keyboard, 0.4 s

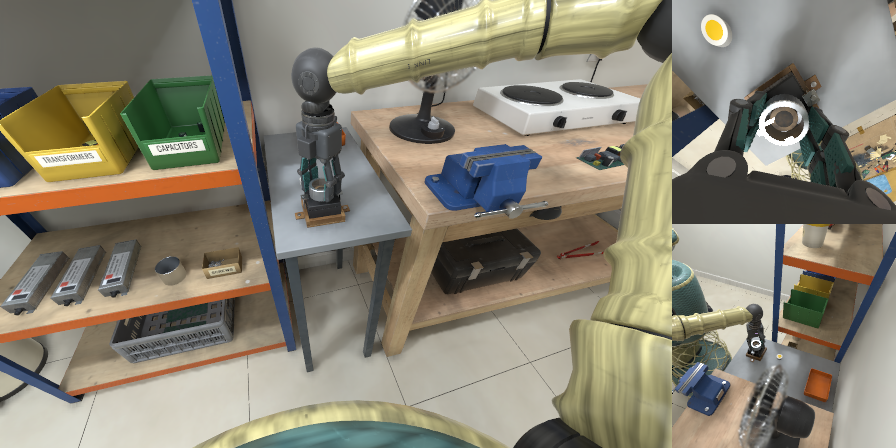R -34 368 536, 0 100 0, 80 0 -60, 55. Base. Camera 451, 0 67 74, 100 0 0

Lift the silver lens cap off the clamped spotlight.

> q45 l1 x10
